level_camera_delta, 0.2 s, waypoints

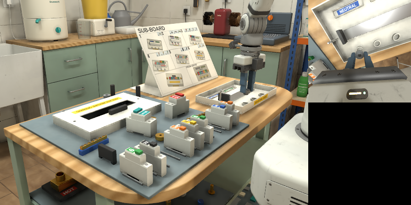R 327 303 989, 0 100 -1, 85 0 53, 26. Base. Camera 373, 0 34 94, 100 1 0

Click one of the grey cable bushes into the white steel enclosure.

R500510499501499499474 B499500501
